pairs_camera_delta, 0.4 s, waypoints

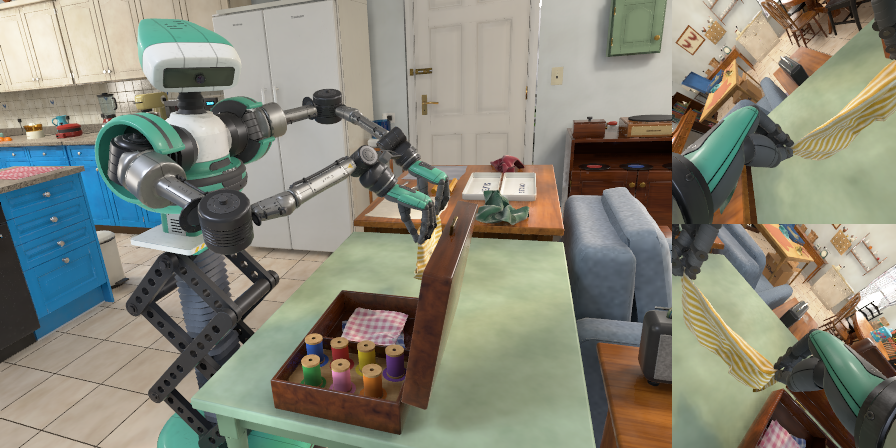R 193 28 1079, 18 95 27, 98 -14 -14, 0, tips 15 40 125, 22 52 126, 5 51 125, -13 47 122, -28 48 109. L 270 -39 1269, 18 95 27, -86 1 51, 0, tips 13 -40 125, 22 -50 126, 3 -48 126, -13 -47 122, -28 -49 109. Base. Camera 564, -9 -94 -32

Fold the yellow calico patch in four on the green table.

R: position x=-36 y=-1 z=+15 rotation rx=+1.3 ry=-1.1 rz=+3.8 thumb thumb_x=+2 thumb_y=+14 thumb_z=-5 index index_x=-2 index_y=-10 index_z=-3 middle middle_x=+0 middle_y=-3 middle_z=-2 ring ring_x=+0 ring_y=+1 ring_z=+0 little little_x=+0 little_y=+1 little_z=+0 | L: position x=-36 y=-2 z=+14 rotation rx=+1.7 ry=-1.7 rz=+3.0 thumb thumb_x=+3 thumb_y=-14 thumb_z=-5 index index_x=-1 index_y=+7 index_z=-3 middle middle_x=+1 middle_y=+4 middle_z=-2 | base forward=+0 left=+0 turn_left=+0.0
